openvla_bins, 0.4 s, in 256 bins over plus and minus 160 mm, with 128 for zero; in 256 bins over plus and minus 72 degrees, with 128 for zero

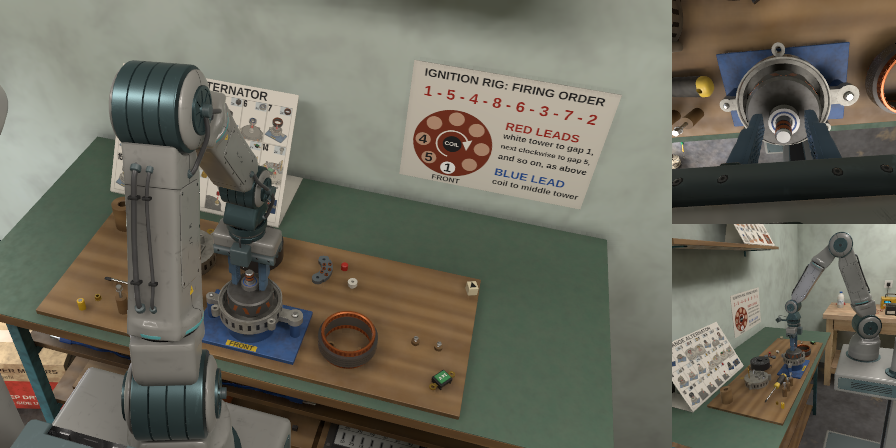R -158 102 1288, -4 74 67, 97 20 -16, 42. Base. Camera 1087, 4 -74 -67

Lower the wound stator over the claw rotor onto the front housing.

129 119 119 128 128 128 97 128 128 128
